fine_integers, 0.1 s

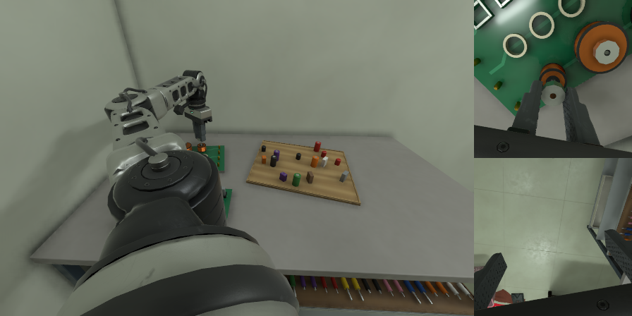R 353 -196 374, 0 0 -100, 0 100 0, 110. L 133 753 77, 0 1 -100, -45 89 1, 24. Base. Head 72 33. Camera 68 85 408, 26 79 -55, 95 -31 0
35265,-19615,37414,7,-31416,-12,11000,13292,75283,7690,7310,-30542,-96,2450,0,0,0,12556,5823

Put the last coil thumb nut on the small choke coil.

35261,-19615,37418,7,-31417,-9,11000,13291,75283,7390,7292,-30552,-92,0,-3,-2,0,12548,5825
